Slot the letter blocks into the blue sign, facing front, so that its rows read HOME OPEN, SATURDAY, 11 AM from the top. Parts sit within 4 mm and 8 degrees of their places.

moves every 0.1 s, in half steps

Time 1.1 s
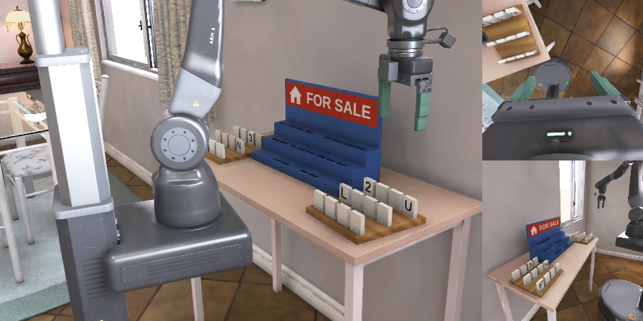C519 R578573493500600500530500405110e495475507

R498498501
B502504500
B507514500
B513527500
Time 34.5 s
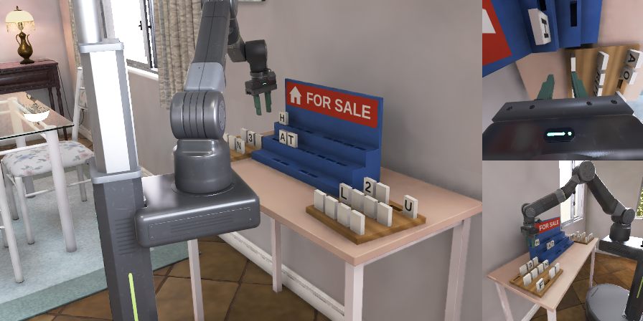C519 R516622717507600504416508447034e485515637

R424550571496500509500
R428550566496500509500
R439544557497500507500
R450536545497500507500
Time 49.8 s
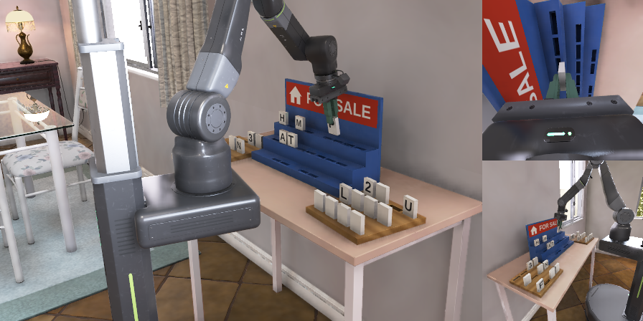C519 R569611636516598510417519447011e508486593

R518526510
R507526503
R503524501500500500500
R502522499498500501500
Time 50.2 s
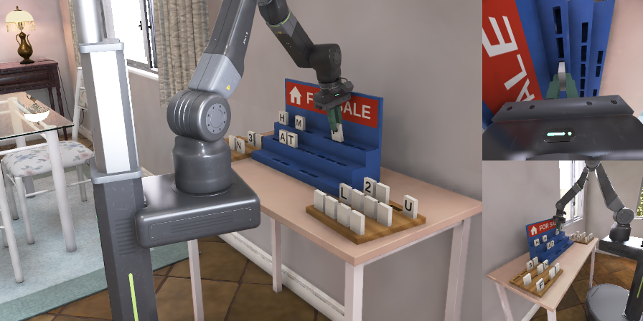C519 R572616637516598510417518447011e512490598

R502516499499500503500
R499510498499500503500
R498504497
R498500497
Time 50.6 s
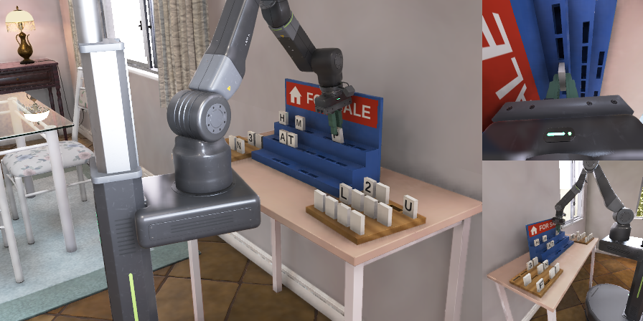C519 R573620638514599509417517447011e514492599

hold
hold
R498498497498500501528
hold
hold
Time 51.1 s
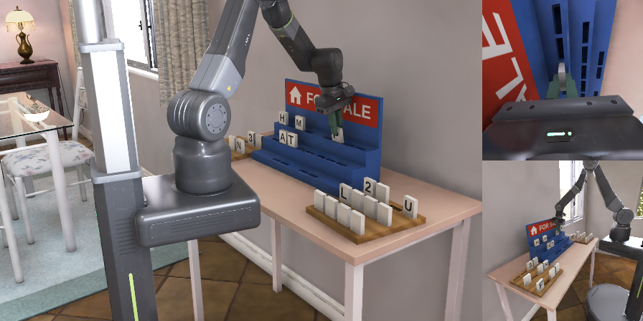C519 R573620638514599509417517447011e514492599

hold
hold
hold
hold
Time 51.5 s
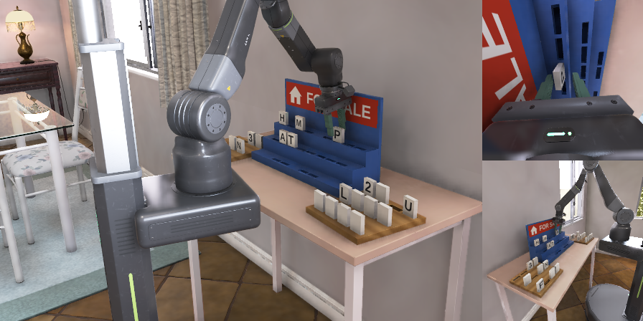C519 R572620638514599508417516447039e514492599

hold
R499496498500500500495
R499478498
R499460494
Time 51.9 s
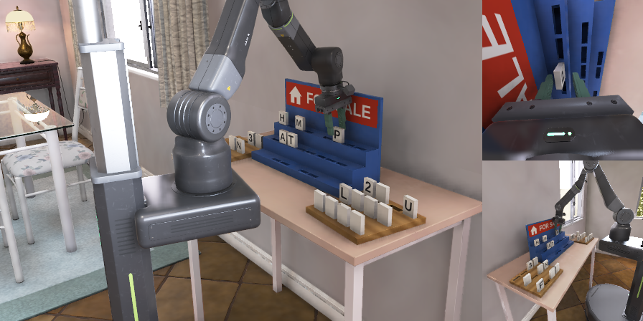C519 R573618638514599508417516447039e513491598

R503462470
R508478441499502503500
R511494415
R513504400498504504500
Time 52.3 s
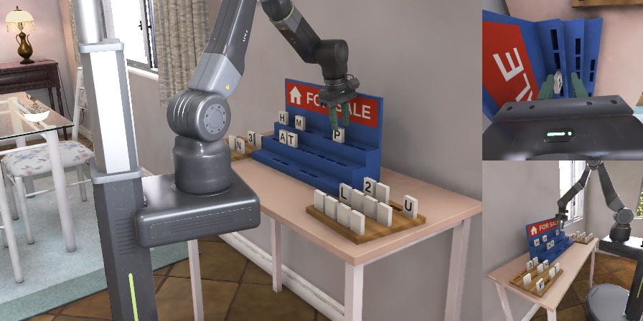C519 R574613626513599508416515448034e512487591

R515514384496504505500
R517520376496504505500
R516526372497504507500
R516528372497504507500
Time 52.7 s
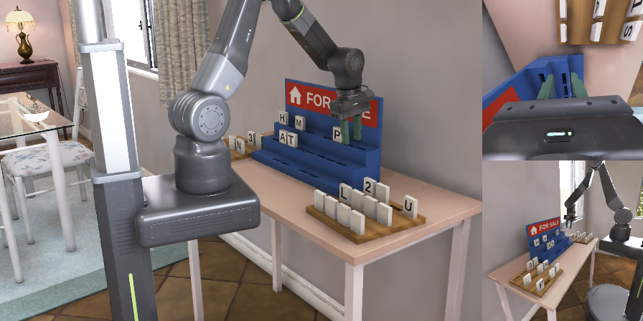C519 R578617600508600505414510450034e518486581

R516532372496504505500
R516534372496504505500
R516536374494504506500
R515536377494504506500
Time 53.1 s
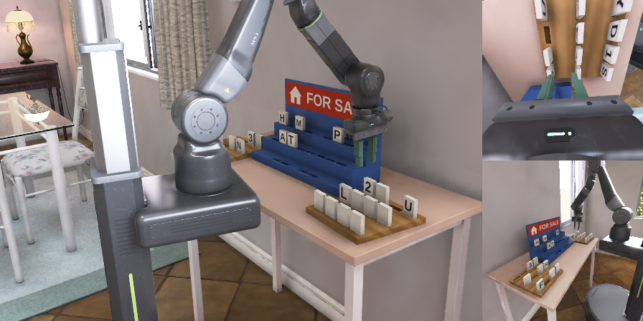C519 R581625572504600503412505453034e529489570

R517534383496504505500
R515532392497504502500
R511528408497502502500
R509522428497502502500
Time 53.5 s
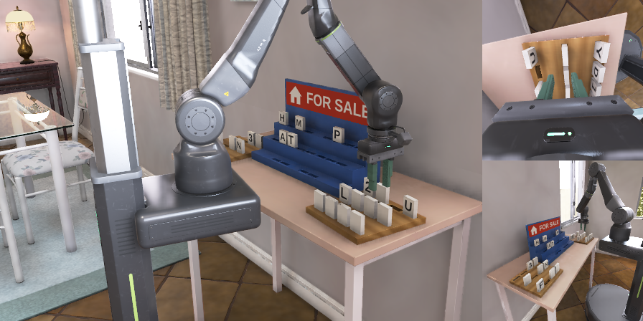C519 R584632550501600501411501455034e538494558

R506514456
R503506482
R500500496
hold
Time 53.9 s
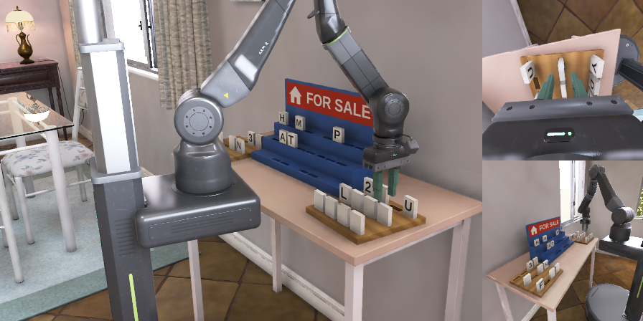C519 R585635542500600500411500455034e541496555

hold
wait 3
R497500502
hold
R498498501
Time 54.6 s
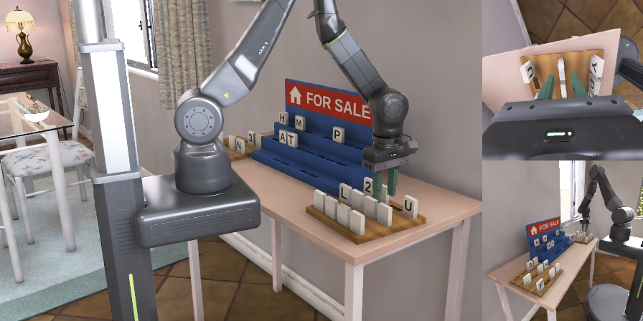C519 R585635542500600500411500455034e541496555

hold
hold
R500518500
R501536502
R501542502
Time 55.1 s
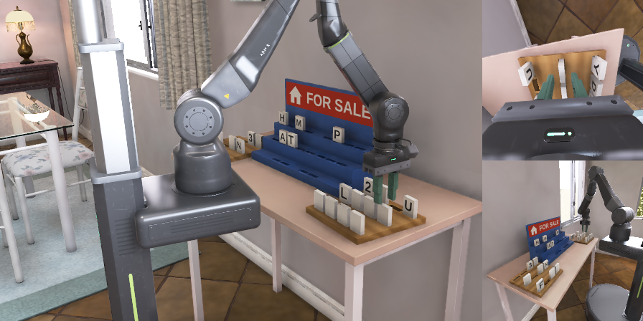C519 R586639542500600500411500455034e544498556

R500538500500500500466
R497526499
R497512499
R497504499
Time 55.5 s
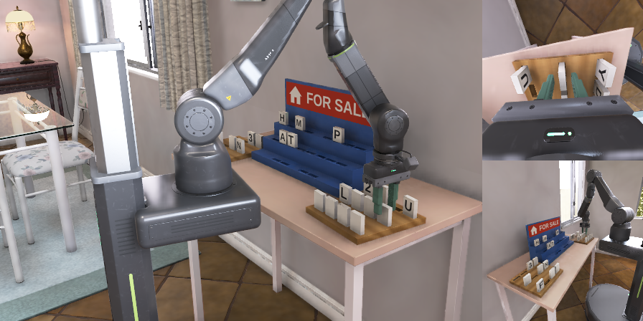C519 R586645542500600500411500455034e548502556

hold
hold
hold
hold
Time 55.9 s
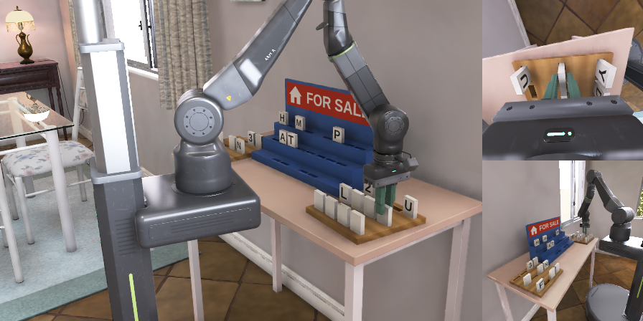C519 R586645542500600500411500455012e549503556

hold
hold
hold
R498482501
R498462501
